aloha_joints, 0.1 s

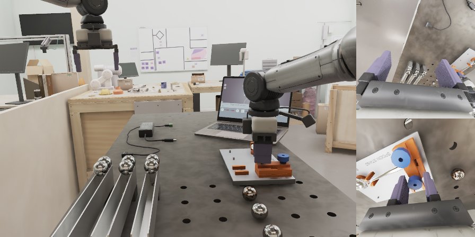R joints -18 37 -8 97 34 -74 127, 280 -415 1016, 0 0 -100, -90 44 0, 33. L joints 74 7 -97 73 77 -77 69, 542 -34 1242, 0 0 -100, 0 -100 0, 94. Torso joints 743. Base. Camera -298 -71 1262, 95 -22 -22, -23 -97 -4
[1.297, 0.123, -1.700, 1.282, 1.351, -1.342, 1.204, 1.00, -0.310, 0.651, -0.136, 1.699, 0.586, -1.288, 2.215, 0.35, 0.743, 0.000, 0.000, 0.000]

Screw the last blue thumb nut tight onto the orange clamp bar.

[1.299, 0.123, -1.700, 1.284, 1.351, -1.343, 1.205, 1.00, -0.290, 0.730, -0.227, 1.700, 0.633, -1.239, 2.003, 0.45, 0.742, 0.000, 0.000, 0.000]
